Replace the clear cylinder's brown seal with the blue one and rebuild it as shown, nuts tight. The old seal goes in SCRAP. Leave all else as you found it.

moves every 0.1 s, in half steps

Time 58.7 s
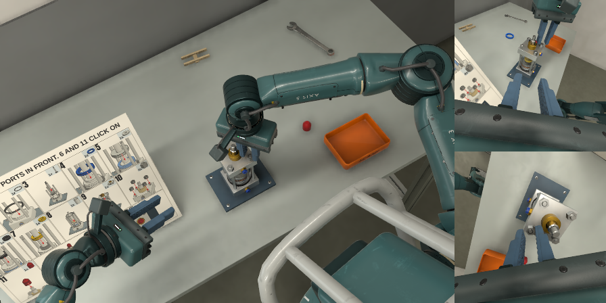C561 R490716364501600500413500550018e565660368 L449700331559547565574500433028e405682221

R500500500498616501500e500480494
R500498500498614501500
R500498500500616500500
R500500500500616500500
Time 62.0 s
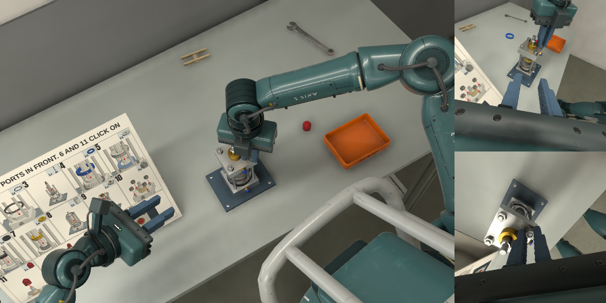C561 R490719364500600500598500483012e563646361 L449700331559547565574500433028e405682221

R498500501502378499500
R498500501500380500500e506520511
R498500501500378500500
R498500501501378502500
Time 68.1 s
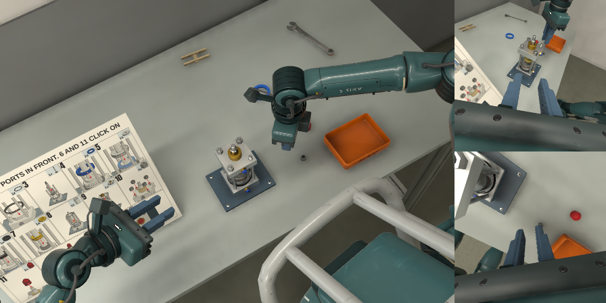C561 R509727377500600500532500595018e586666371 L449700331559547565574500433028e405682221

R410410480498556501500e414446486
R403418478498556501500
R397428478500556500500
R390446476500556500500
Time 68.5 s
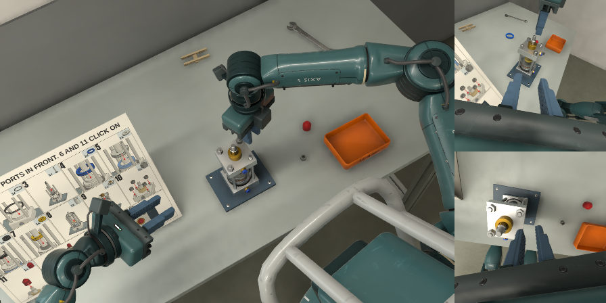C561 R489711373500600500567500574018e566657367 L449700331559547565574500433028e405682221

R390470476500556500500
R414514481501550502500
R448552489501540502500
R479564498500524500500
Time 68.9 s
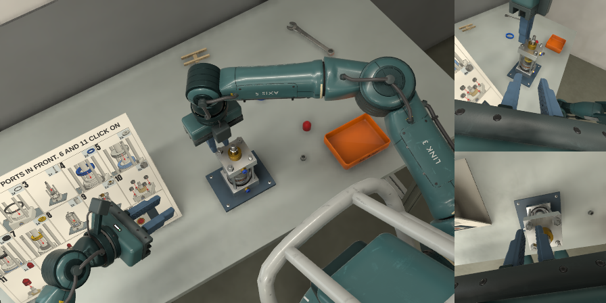C561 R474713369500600500586500551018e548657361 L449700331559547565574500433028e405682221

R494550500
R500528500
hold
hold
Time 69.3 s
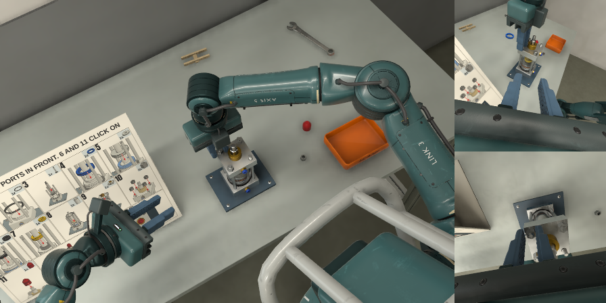C561 R473720369500600500588500547018e547661362 L449700331559547565574500433028e405682221

hold
R500500500501500502482
hold
R500500500500500500500
hold
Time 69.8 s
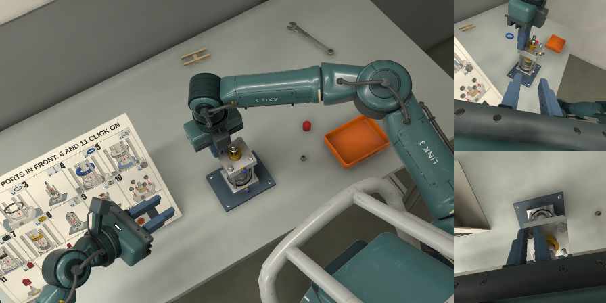C561 R473720369500600500588500547012e548660362 L449700331559547565574500433028e405682221

R498500501500492500500
R498500501500456500500
R498500501500414500500
R497500499500392500500
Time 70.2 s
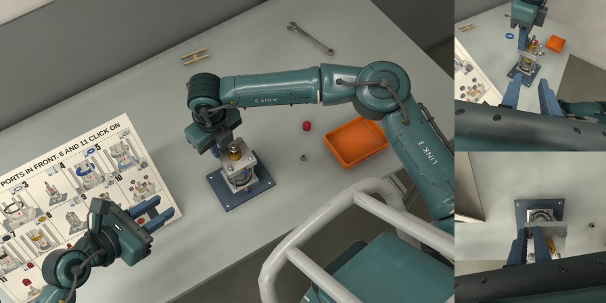C561 R473720369500600500570500571012e548662362 L449700331559547565574500433028e405682221

R497500499503388501500
R499500498503388501500
R499500498500386500500
R499500498500386500500
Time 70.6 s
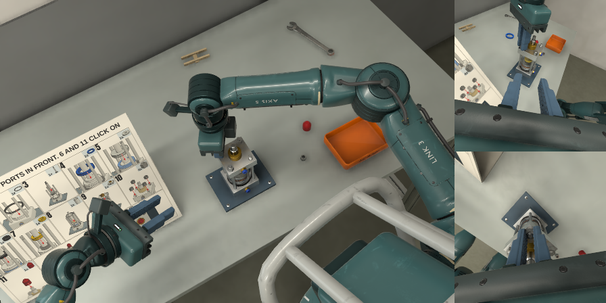C561 R473720369500600500498500600012e548664363 L449700331559547565574500433028e405682221

R499500498500388500500
R499500498500390500500e500502500
R499500498502390499500
R499500498502388499500
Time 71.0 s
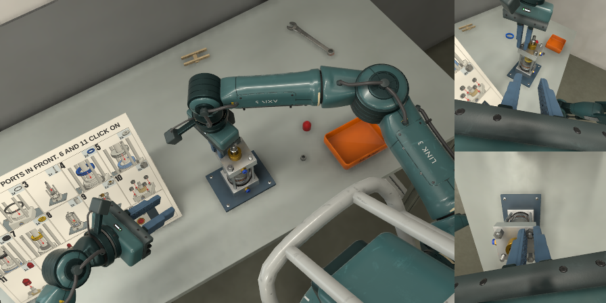C561 R473720369500600500434500575012e548665363 L449700331559547565574500433028e405682221

R499500498500388500500
R499500498500388500500
R500500500500388500500
R500500500500388500500
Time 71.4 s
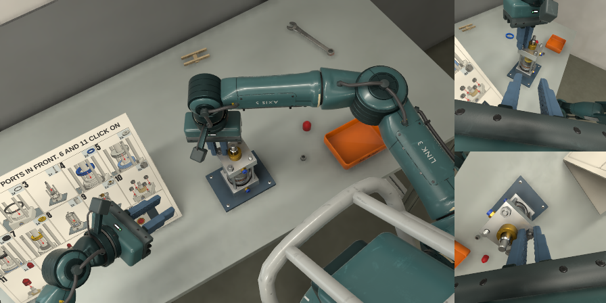C561 R473720369500600500400500494012e548667364 L449700331559547565574500433028e405682221

R500500500500390500500
R500500500502388499500
R500500500502396499500
R500500500500434500500
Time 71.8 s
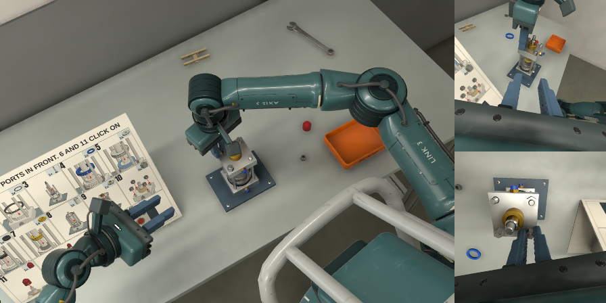C561 R473720369500600500433500425012e548669364 L449700331559547565574500433028e405682221

R500500500500474500500
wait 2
R499500498500500500514
R500500500500500500506
hold
